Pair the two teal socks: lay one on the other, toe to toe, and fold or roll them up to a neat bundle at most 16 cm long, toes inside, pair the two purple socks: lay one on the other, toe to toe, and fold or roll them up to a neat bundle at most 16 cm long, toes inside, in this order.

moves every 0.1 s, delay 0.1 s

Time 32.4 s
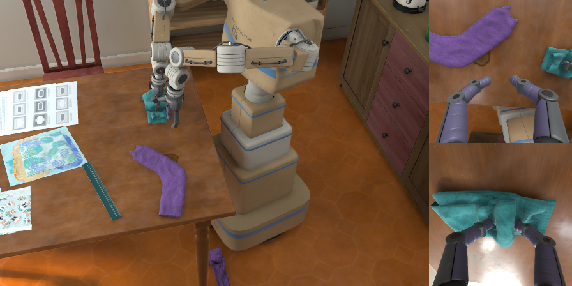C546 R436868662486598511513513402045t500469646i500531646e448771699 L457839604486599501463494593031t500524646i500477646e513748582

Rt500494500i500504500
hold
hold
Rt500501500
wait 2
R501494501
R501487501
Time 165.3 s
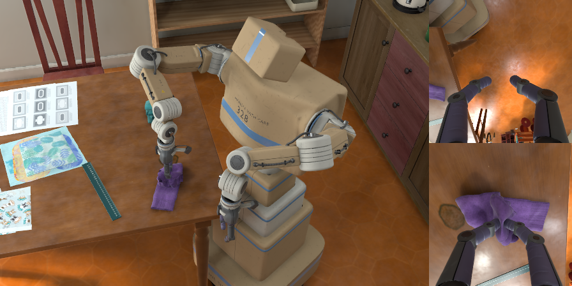C546 R457857557501600500492500400002t500494647i500512648e438765603 L508836474493600497525499403031t500524646i500477647e566747479

R498513519
R498515516
R499514512500500500500
R500511510
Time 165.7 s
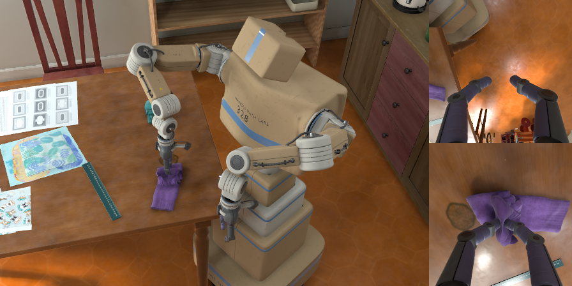C546 R456863564501600501492501400002t500494647i500512648e435769607 L508836474493600497525499403031t500524646i500477647e566747479

R501506506
hold
hold
hold
hold
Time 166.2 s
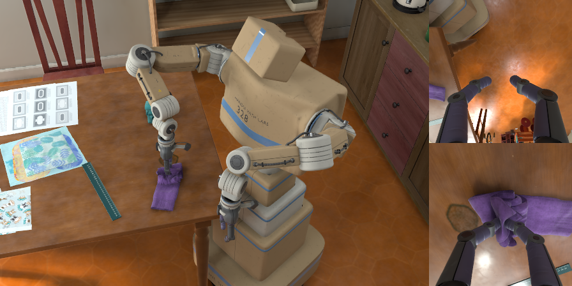C546 R456865566501600500492500400002t500494647i500512648e435770608 L508836474493600497525499403031t500524646i500477647e566747479

hold
R500499500
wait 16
R501499500t500528481i500456469
R501499499t500509492i500477486
R501499498t500487499i500505497
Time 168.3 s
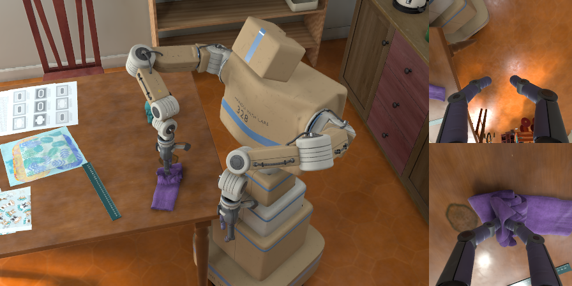C546 R456865565501600500492500400002t500493646i500512648e435770607 L508836474493600497525499403031t500524646i500477647e566747479

R501499498t500479500i500516499
R500499498t500479501i500520501
R500499498t500487500
R500499498t500497500i500506501
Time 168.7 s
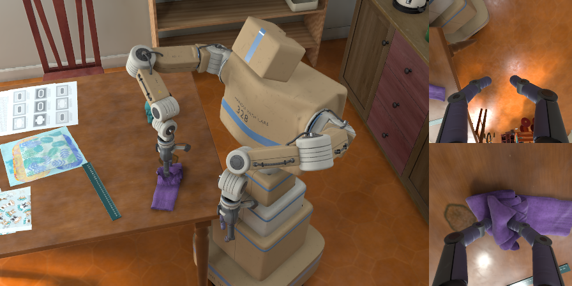C546 R456865564501600500492501400038t500471646i500526646e435770606 L508836474493600497525499403031t500524646i500477647e566747479

R501499498i500501500
R501497498t500502500i500499500
R501494498
R501483499
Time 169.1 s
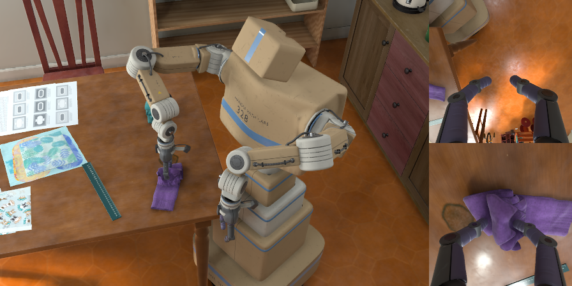C546 R456865563501600501492501400041t500471646i500529647e436770606 L508836474493600497525499403031t500524646i500477647e566747479

R500472498
R499465491
R498468482e511480491
R497483466e516490475
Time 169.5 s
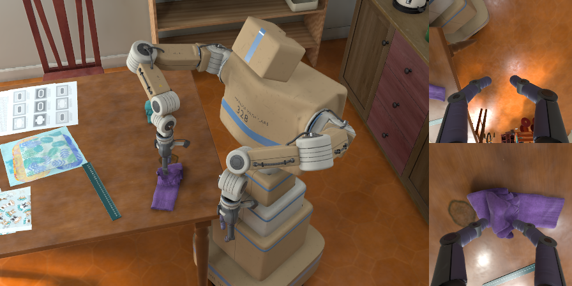C546 R455854560501600500492500400040t500471646i500528647e438762606 L508836474493600497525499403031t500524646i500477647e566747479

R495500454e520502462
R494510448499500501500
R494512451
R495510462
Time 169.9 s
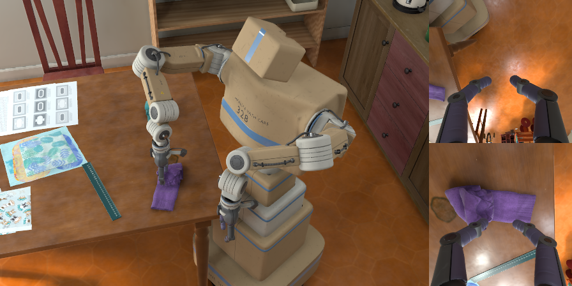C546 R453854542501600500492500400040t500471646i500528647e447765590 L508836474493600497525499403031t500524646i500477647e566747479

R497507475
R499503488
hold
hold
